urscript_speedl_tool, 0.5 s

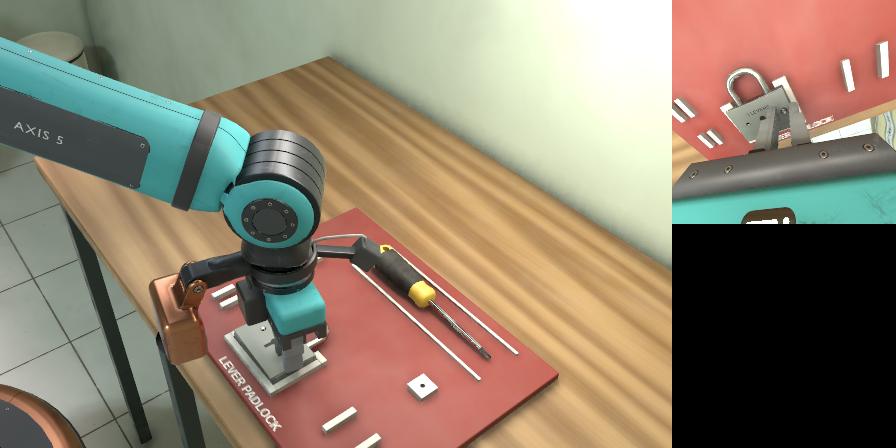R -54 599 494, 0 100 0, 40 0 -91, 15. Camera 641, 0 64 76, 100 0 0

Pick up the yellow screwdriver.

speedl(in_tool([0.003, -0.003, -0.053, 0.00, -0.04, -0.10]), a=5)
rq_move(139)
